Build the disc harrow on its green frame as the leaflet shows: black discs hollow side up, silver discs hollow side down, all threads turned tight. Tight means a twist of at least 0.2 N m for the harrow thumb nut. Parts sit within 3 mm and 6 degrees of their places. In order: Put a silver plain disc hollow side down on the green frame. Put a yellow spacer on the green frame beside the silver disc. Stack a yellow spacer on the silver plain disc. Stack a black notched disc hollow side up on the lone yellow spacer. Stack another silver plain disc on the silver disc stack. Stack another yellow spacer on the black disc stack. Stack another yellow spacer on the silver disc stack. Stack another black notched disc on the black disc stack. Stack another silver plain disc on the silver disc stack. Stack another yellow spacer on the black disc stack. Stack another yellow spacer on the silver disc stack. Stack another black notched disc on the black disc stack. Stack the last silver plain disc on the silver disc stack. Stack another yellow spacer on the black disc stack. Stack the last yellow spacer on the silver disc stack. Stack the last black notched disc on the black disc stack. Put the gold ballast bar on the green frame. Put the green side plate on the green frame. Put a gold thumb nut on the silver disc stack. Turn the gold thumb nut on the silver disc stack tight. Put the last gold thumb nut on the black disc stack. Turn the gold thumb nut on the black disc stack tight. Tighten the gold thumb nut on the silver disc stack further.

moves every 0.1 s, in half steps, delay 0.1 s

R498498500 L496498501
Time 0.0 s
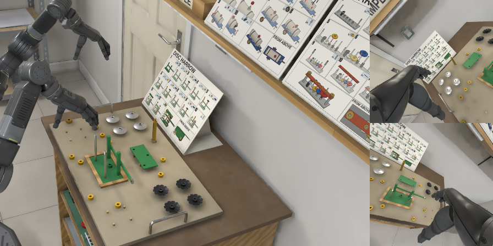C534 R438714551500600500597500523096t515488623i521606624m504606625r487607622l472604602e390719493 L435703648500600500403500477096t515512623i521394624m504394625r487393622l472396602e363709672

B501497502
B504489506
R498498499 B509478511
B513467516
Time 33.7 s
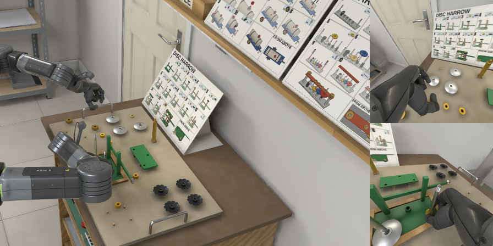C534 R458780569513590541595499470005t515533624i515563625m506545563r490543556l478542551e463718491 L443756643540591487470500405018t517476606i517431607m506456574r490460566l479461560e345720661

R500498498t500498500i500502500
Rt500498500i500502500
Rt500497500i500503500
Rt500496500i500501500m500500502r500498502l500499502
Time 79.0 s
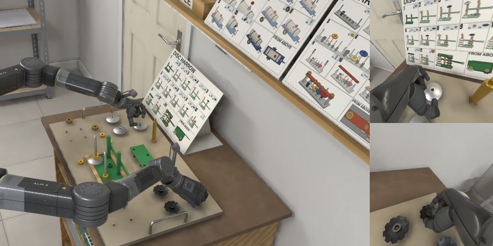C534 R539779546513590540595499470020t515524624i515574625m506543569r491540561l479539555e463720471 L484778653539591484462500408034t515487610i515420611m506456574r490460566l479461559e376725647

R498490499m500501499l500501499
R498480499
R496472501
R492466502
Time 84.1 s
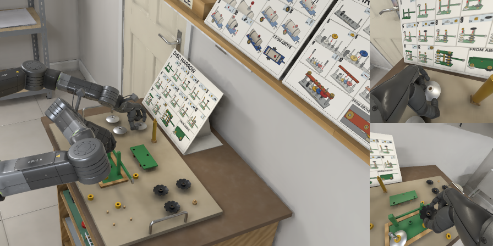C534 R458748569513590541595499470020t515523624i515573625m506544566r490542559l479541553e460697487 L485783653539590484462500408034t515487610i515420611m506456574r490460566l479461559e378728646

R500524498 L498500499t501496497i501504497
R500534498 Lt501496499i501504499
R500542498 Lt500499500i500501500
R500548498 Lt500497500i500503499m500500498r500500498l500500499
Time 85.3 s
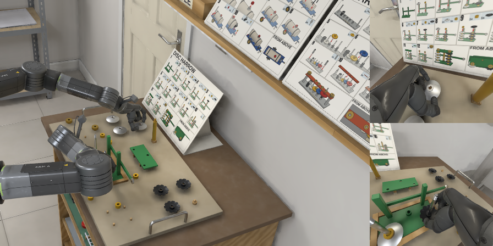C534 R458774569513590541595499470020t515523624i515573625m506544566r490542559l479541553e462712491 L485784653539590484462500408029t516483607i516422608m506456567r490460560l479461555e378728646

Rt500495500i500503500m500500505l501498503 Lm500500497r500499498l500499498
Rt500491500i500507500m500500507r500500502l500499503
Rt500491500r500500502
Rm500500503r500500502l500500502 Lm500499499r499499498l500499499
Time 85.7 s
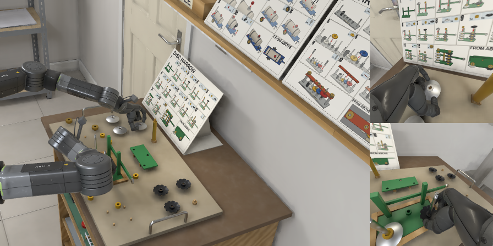C534 R458776569513590541595499470026t515519624i515576625m506544571r490542561l479539556e462712491 L485784653539590484462500408029t516483607i516422608m506456564r490459558l479460552e378728646

Rr500500502
Ri500501500r500500502l500500502
Rr500500502l500500502 Lr500498499
hold
R498496499r500499501
hold
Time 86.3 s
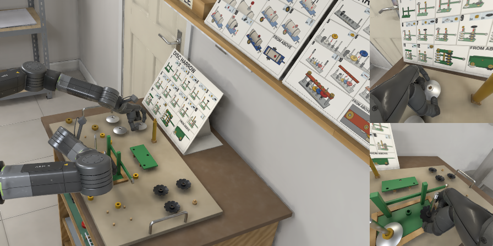C534 R458775569513590541595499470033t515514624i515580625m506544574r490542565l478539559e462712491 L485784653539590484462500408030t516483607i516422608m506455563r490457556l478459551e378728646

Rr500499501
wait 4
L500496498
hold
hold
R500490498 L500488498
R499480496 L500480498
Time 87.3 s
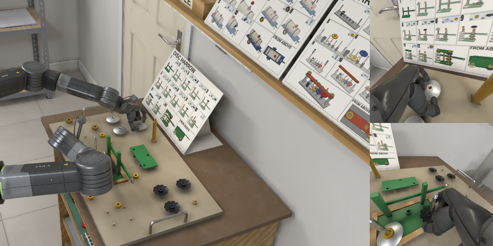C534 R458775569513590541595499470034t515513624i515580625m506544574r490540566l478539559e462712491 L485784653539591484462500407030t516483607i516422608m506455563r490457556l478459551e378728646

R495472489500502500500 L500472498
R490470478500506500500 L499468494
R482472453500514500500 L487460481e495476505
R472474429500520500500t500503500i500497500 L476452463
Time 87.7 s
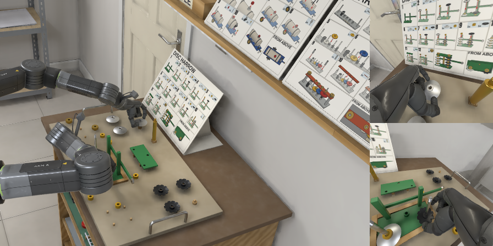C534 R457770566515590540594499467034t515513624i515580625m506544574r490540566l478539559e462709489 L485778653539590484462500408030t516483607i516422608m506455563r490457556l478459551e377726646

R468486419500522500500t500508500i500492500e498474476 L466448445
R468500421500522500500t500502500i500498500e495462487 L458448430
R474514434500520500500t501507499i501494499m500500499r500500499l501500499e492460500 L453448427
R479524448500516500500t500503500i500496500m500500501r499500500l501500500e490468511 L452450423
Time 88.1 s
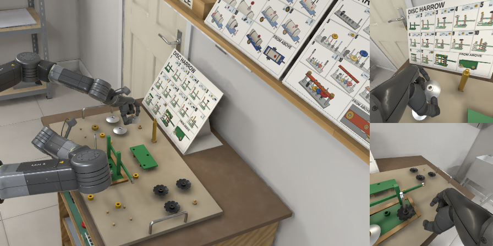C534 R451768550521590538588500453027t515518624i515576625m506544574r490540566l478539559e462703485 L477768640540590484462501407030t516483607i516422608m506455563r490457556l478459551e373721650

R487530466498510500500t500504500m500500501e497490511 L452454421
R493530481498506500500t500503500i500497500m500500501r500500501e502510510 L452458421
R496524493t500502500m500500499 L454458421
R499514496t500506499i500493499m500500498r500500498l500500499 L453458419
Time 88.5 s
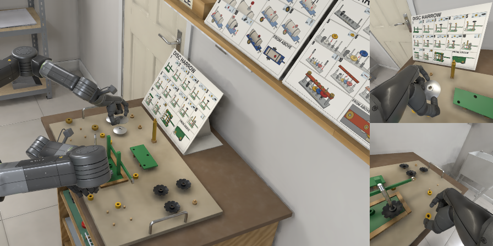C534 R449774543523590536585500447019t515523624i516571625m506544575r490540566l479539559e461701486 L466758624540590484462501407030t516483607i516422608m506455563r490457556l478459551e371715651

R500508498t500499500i499500500m500500499r500499500l500499500 L451460417e512474491
Rt500503500i500497500r500500499l500500499 L449464420e516472488
Rt500499501i500502501m500500501r500500501l500500501 L452468423e519474485
L458474428
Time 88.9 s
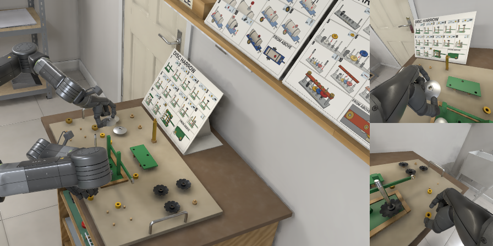C534 R449776543523590536585500447016t515525624i515568625m506543573r490540565l479539559e461702487 L457751609540590484462501407030t516483607i516422608m506455563r490457556l478459551e373710649

L464482437
L468490446
L475500459
L481510472
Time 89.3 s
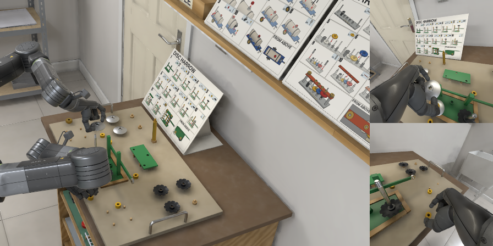C534 R449776543523590536585500447017t515525625i515569626m506543574r490540566l478539560e461702487 L448747595540590484462501407030t516483607i516422608m506455563r490457556l478459551e377707645

L490512486
L495510495
L498506499
L498504499
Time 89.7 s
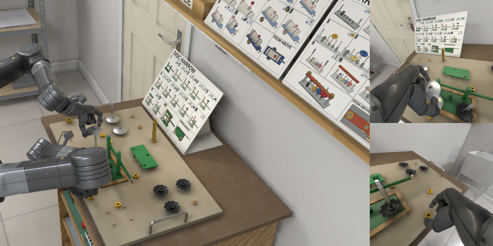C534 R449776543523590536585500447017t515525625i515569626m506543574r490540566l478539560e461702487 L447750592539591484462500407030t516483607i516422608m506455563r490457556l478459551e380708644

hold
hold
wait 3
R498506499 L502504500
R499514496 L504510501
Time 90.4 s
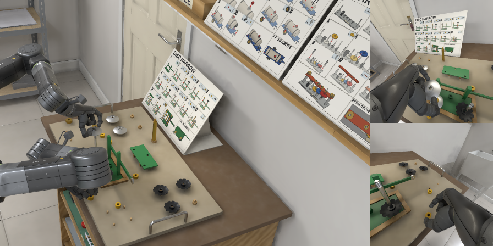C534 R449776543523590536585500447017t515525625i515569626m506543574r490540566l478539560e461702487 L447751592539591484462500408030t516483607i516422608m506455563r490457556l478459551e380709644

R499520496 L502510501
R500522498 L498508500
R498520499 L498510499
R498512499t500504500i500496500 L498512499
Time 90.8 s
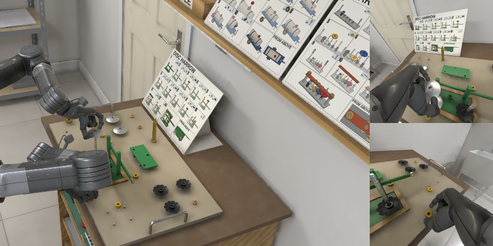C534 R449780543523590536585500447017t515525625i515569626m506543574r490540566l478539560e462705488 L447753592539591484462500408030t516483607i516422608m506455563r490457556l478459551e380710644

R498504499t500506500i500494500 L498518499e502506500
Rt500506500i500493500 L498528499e502510500
Rt500505500i500493500 L498538499e502520500
Rt500505500i501493500 L498548500e502526500
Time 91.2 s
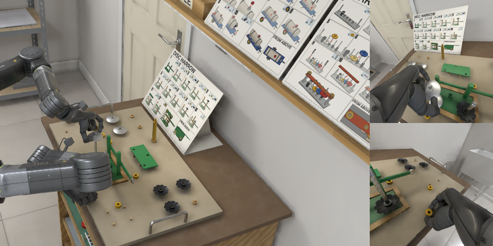C534 R449782543523590536585500447009t515530625i516564626m506543574r490540566l478539560e462707488 L447758592539591484462500408030t516483607i516422608m506455563r490457556l478459551e380712644

Rt500502499i500496499 L498554500
Rt501507497i501493497m500500499r500500499l501500499 L500558498
Rt501511496i501489496m500500497r500500497l501500497 L500552498
Rt501512497 L498544500
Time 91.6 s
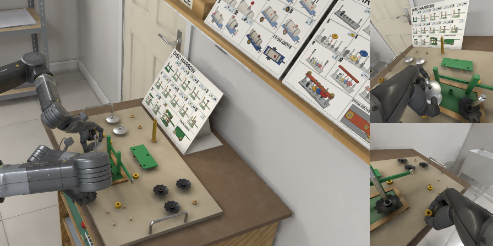C534 R449782543523590536585500447007t515530625i515561626m506544574r490540566l479539560e462707488 L447770592539591484462500408030t516483607i516422608m506455563r490457556l478459551e381719644

Rm500500497r500500497l501500497 L498532500e501516498
Rm500500497r500500497l501500497 L498522499t500494498i500506498e503508497
Ri502489496m500500497 Lt500498500i500502500
Rt501511497m500500497r500500497l500500498 Lt500501500i500500501
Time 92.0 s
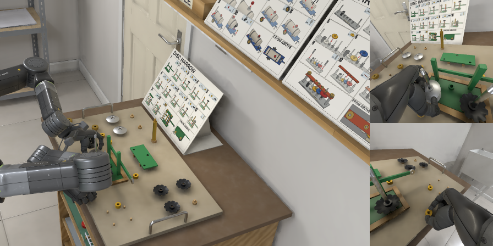C534 R449782543523590536585500447006t515532624i515561626m506544570r490540562l479539556e462707488 L447777592539591484462500408030t516483607i516422608m506455563r490457556l478459551e381723644

Rm500500497r500501497l500500498 L498496500t500502500i500499502
Rm500500497l500500498 L498498500t500503501i500498504
Rm500500497r500501498l500501498 Lt499504503i499498503m500501504r500501502l500501502
Li499499501m500500506r500502506l501502505
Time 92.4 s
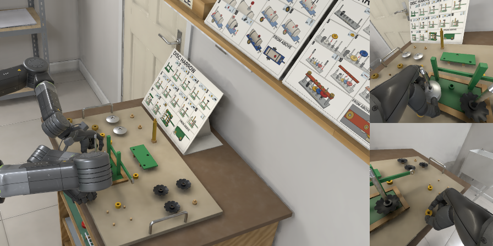C534 R449782543523590536585500447006t515531624i516561625m507544566r490540559l479539553e462707488 L447778592539590484462500408032t516485608i516421611m506455563r490457556l478459551e381723644

Rm500501498r500501498 L500494498m500500506r500501504l500501504
L498492499m500500506r500503504
Rm500501498r499501499l500501499 L498492500m500501505r500502504l500500502
Lm500501504
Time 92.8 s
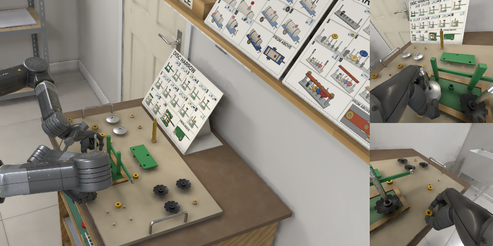C534 R449782543523590536585500447006t515531624i516561625m507545564r490541557l479540552e462707488 L447777592539591484462500408035t515488610i515420612m506456570r490459561l478460555e381723644

hold
Rt502512497r500502499l500501500 Lr500500502l500500502
Lr500499502
R498490500 L498490499
R498480500 L496480499l501500501
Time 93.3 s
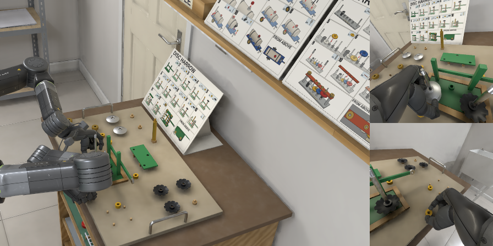C534 R449782543523590536585500447006t515532624i516561625m507545562r490543556l478542551e462707488 L447777592539591484462500407035t515488610i515420612m506457574r490460566l478460559e381723644

R501466504500498500500 L489472505
R502454510500496500500 L479470514
R508436525500492500500 L471460534500502500500
R514420540500486500500 L471456557500506500500t501497497i501502496e432470543
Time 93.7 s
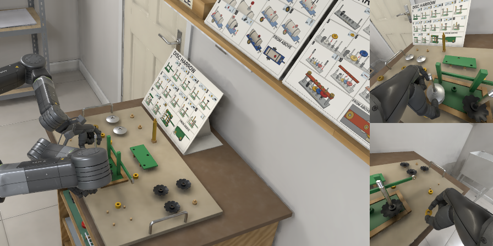C534 R449774544522591536586500449006t515532624i516561625m507545562r490543556l478542551e461702487 L445771594539591484462500408035t515488610i515420612m506457574r490460566l479460559e379720646

R516414550500482500500 L492472578500514500500t502491496i502507496e415478548
R517414553500480500500 L522494587500522500500t501493498i500499500e417494541
R520418557500482500500 L539516581500524500500t500498499i500502499m500500499r500500499l500500499e437508528
R521426552500484500500 L545528567500522500500t500500499i500503499m500500501r500501500l500501500e463514515
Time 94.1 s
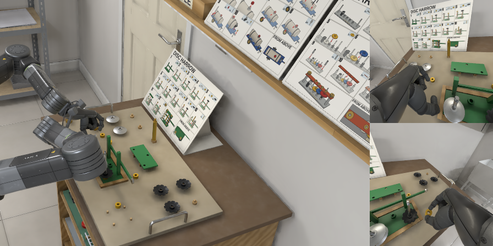C534 R453758554518591538591500459006t515532624i516561625m507545562r490543556l478542551e458691483 L444766609538591480453500412026t516481607i516424609m506457574r490460566l479460559e363716655

R518438547502486500500 L541534550500518500500t500497499i501508498r500501500
R515452544502488500500 L534538537500514500500t501496499i501504499m500500501r500500501l500500501
R513474536 L522536521501508498500i501504500r500499500
R509494527502496500500 L513534509501504498500i500502500
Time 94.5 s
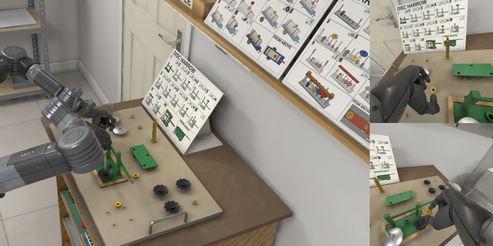C534 R457745566513591540595500469006t515532624i516561625m507545562r490543556l478542551e456685484 L454775621534591475441500420020t517478606i517429607m506457575r490460566l479461559e357720657

R505506513 L505524503t500499500
R500510502 L500514500500500500500t500501500
R500506498 L499506496t500498499i501503499m500500499r500500499l500500499
R500502498 L499502496t500499500i500500501r500501500l501500500
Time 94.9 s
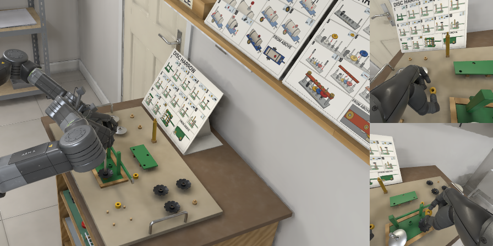C534 R458746569513590541595500470006t515532624i516561625m507545562r490543556l478542551e456686486 L455780622534591475440500420019t517477606i517431607m506457575r490460566l478461560e358723657

L500500498t500498500i500501500r500500499
Lt500500501i500498501r500500501
Li500499500
R497498497
Rt503512496
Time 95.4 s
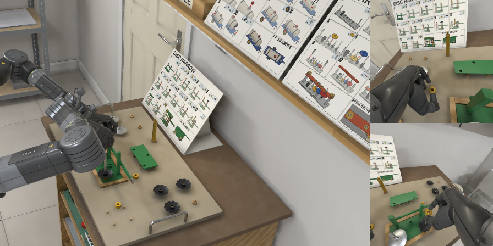C534 R458746569513590541595500470006t515532624i516561625m507545562r490543556l478542551e456687486 L455780622534591474440500420017t517476606i517431608m506457574r490460566l479461560e358723657

hold
R500498498 Lr500500499
hold
hold
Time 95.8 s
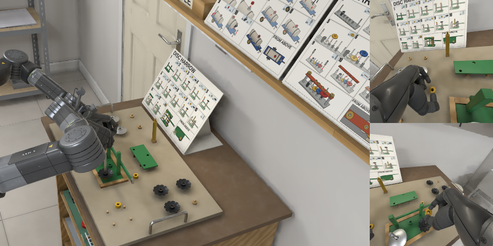C534 R458746569513590541595500470006t516532624i516561625m507545562r490543556l478542551e456687486 L455780622534591474440500420017t517476607i517431608m506457574r490460566l479461560e358723657

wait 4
R497506497 L502506500
R497512497 L504514501
R497514497 L502520500
R498510499 L502522500e504504499
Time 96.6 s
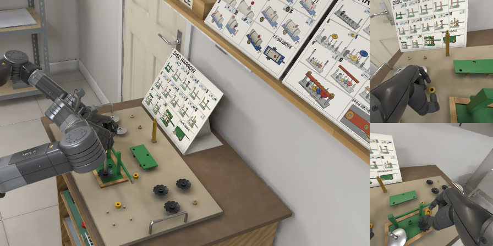C534 R458747569513590541595500470006t516532624i516561625m507545562r490543556l478542551e457687486 L455782622534591474440500420017t517476607i517431608m506457574r490460566l479461560e358724657

R500510498t501511497e499500504 L500520498
R500512498 L500510498t500497500i500503500
R500518498 L498504499t500495500i500505500
R500528498 Li500505500
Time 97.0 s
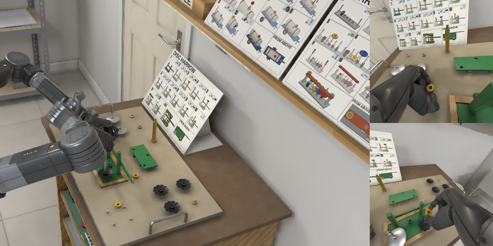C534 R458751569513590541595500470006t516532624i516561625m507545562r490543556l478542551e457688487 L456786622534591474440500420016t517475607i517431608m506457574r490460566l479461560e359725656

R500538498 Li501505500m500500501
R500548498 Li501505500
R500556498 Lt501498500i501505500
R498556499 Lt501500500i500501500
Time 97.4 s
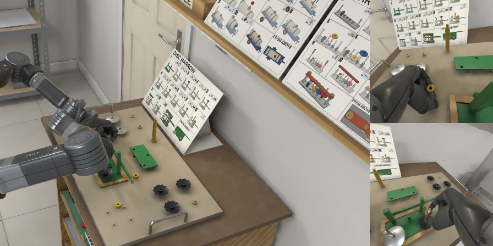C534 R458759569513590541595500470006t516532624i516561625m507545562r490543556l478542551e458693489 L456787622534591475440500420009t517471607i518437608m506457574r490460566l479461560e359726656

R498554499 Lt500499499i500502499m500500499l500500499
R500546498 Lt500497497i500504497m500500497r500500497l500500498
R500532498t501509497i501490497 Lt500497498l500500497
R500520498t501507498i501493498 Lt500496499i501505498m500500497r500500497
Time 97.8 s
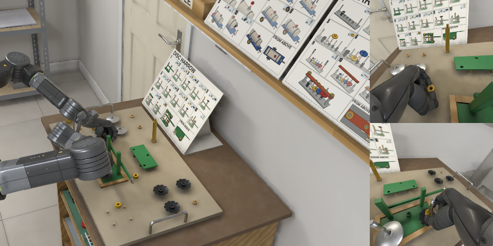C534 R458771569513590541595500470006t516532624i516561625m507545562r490543556l478542551e460700492 L456787623534591475440500420007t517470606i518439608m506457573r490460565l479461559e359726656

R500508498t500503499i500498499 Lm500500497r500500497l501500498
Rt501500500i500501500 Lt500499499i501503499m500500497r500500497l500500498
Rt500499500i500501500 Lt500499499m500500497l500500498
Rt500498500i500501500 Lm500500497r500499498l500499498
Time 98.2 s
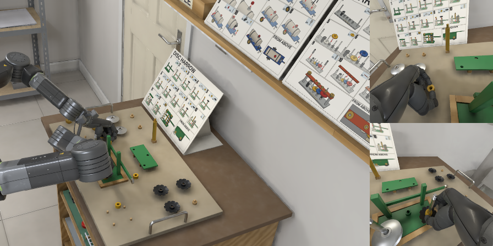C534 R458774569513590541595500470008t516531624i515562625m507545562r490543556l478542551e460702493 L456787622534591475440500420006t517469606i518439608m506457569r490460561l479461556e359726656

Rt500498500i500502500 Lm500499498
Rt500496500i500504500
Rt500497500m500500502r500499501l500499501
Rm500499506r500499502l500500503
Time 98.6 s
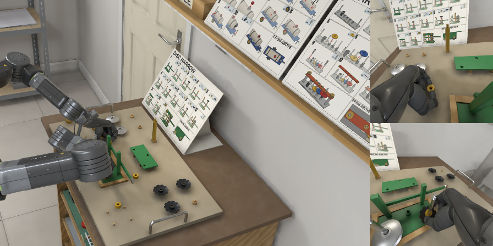C534 R458774569513590541595500470012t516528624i515565625m507545562r490543556l478542551e460702493 L456787623534591474440500420007t517469606i519439608m506456566r491459559l479460554e359726656

Rr500498506l500499504
Rm500500505r500499504l501498506
Rm499501504r500498506
R500496498r500499505l501500502
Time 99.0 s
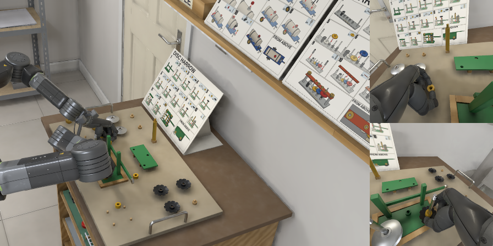C534 R458774569513590541595500470014t515526624i515567626m507544568r490542560l478541554e460702493 L456787623534591474440500420007t517469606i519439608m506456566r491459559l479460554e359726656

Rm500500502r500499503l500500502
Rm500500502r500500502
hold
Rm500500502l501499501
L500496498
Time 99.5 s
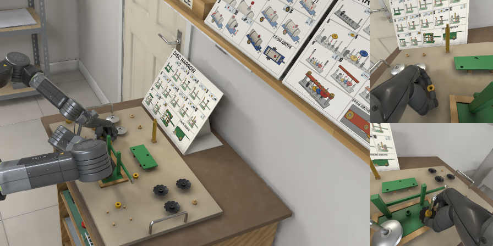C534 R458774569513590541595500470015t515526624i515568626m506545572r490540566l478540559e460701493 L456787622534591474440500420007t517469606i519439608m506456566r491459559l479460554e359726656

R498490499m500499501 L500490498
R497482497m500499501 L500480498
R497474486 L498468499
R498466474 L497456495
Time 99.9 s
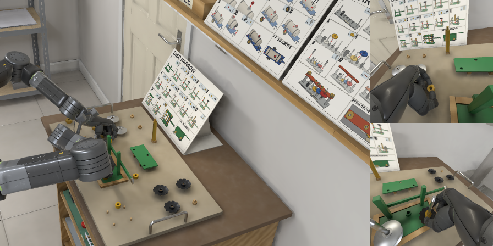C534 R458772568513590541595500470014t515526624i515568626m506544574r490540566l479539560e460700492 L456784623534591474440500420007t517469606i519439608m506456566r491459559l479460554e359725656

R506454457e496466451 L497436486500498500500
R522448445t500497500i500503500 L494420477500494500500
R549450449t500491500i500509500 L490410461500490500500e517456494
R573462461498500500500t500487500i500513500 L486414452500486500500i500504498r499499500e528454487
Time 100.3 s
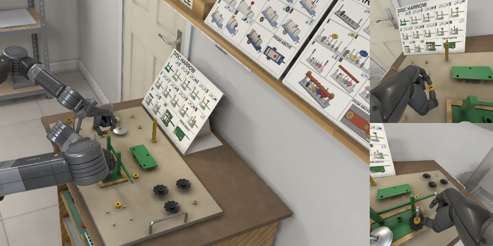C534 R461762559513590541595500470017t515525624i516569626m506543574r490540566l479539560e459694481 L455770619535590475442500418007t517469606i519439608m506456566r491459559l479460554e359719657

R594474479 L484418442500482500500i500505498
R597486493 L482426436500480502500t500498499m500500499r499499499l500499499
R599496502 L479436433500482502500t500497499i501506497m500500498r500499498l500499498
R599500509 L479448433500484500500t500496499i501507497m500500497
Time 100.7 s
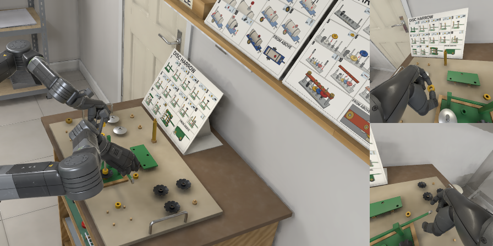C534 R481758556513591540595500470034t515513624i515581626m506543574r490540566l479539560e458694469 L451753607538590480454500411007t517469606i518439608m506456566r490458559l478459553e366710653

R598504513 L480462437500488500500t500496498m500499498r500499498e547470466
R596510515 L484478444500490500500m500499498l500500499e543476467
R595514520e508516531 L488498458500494500500i501506497e533490475
R594518522e509520537 L491514471t500499499i501504498
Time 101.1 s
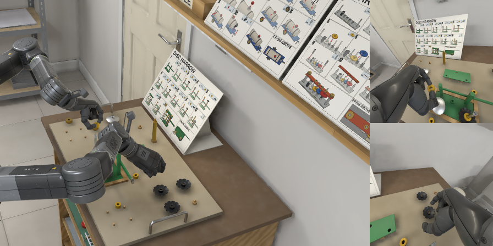C534 R503760558512591540595500470034t515513624i515581626m506543574r490540566l479539560e460698470 L448747594540590484462500408007t517469607i518439608m506455563r490458557l478459551e376704646

R586520524501500498500e508522541 L495516487500498500500t500500499m500501502r500500501l501500501
R576522523e509528543 L495512497m500501503
R563520520e506526542 L496504499500500500500r500501502l501501502
R549528517 L496506501m500500502
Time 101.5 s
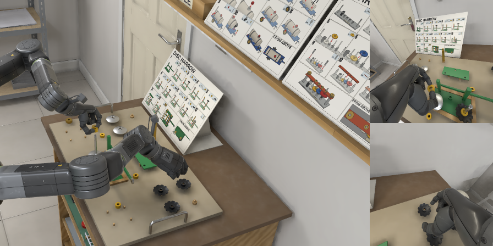C534 R522764562513591540596500471034t515513624i515581626m506543574r490540566l479539560e461702478 L447750592540591485463500407007t517470606i518439608m506456565r490458558l479459552e379704643

R536526514
R519528510 L498500500
R507520504
R500512502
